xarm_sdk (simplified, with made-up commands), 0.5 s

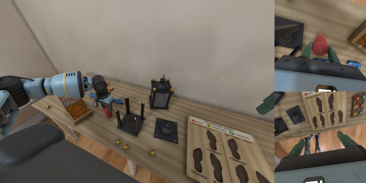R 438 -267 405, 0 0 -100, 0 -100 0, 110. L 458 373 103, -1 0 -100, 0 100 0, 49. Base. Head 23 40. Camera 171 33 593, 70 30 -65, 39 -92 0
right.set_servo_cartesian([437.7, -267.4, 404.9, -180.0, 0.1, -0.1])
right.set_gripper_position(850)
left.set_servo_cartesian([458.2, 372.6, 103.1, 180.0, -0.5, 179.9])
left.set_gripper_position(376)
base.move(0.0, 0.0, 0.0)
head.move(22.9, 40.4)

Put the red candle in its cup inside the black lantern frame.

right.set_servo_cartesian([437.6, -267.8, 404.8, -180.0, 0.1, -0.1])
left.set_servo_cartesian([468.6, 319.0, 233.9, 179.9, -0.5, 179.4])
left.set_gripper_position(301)
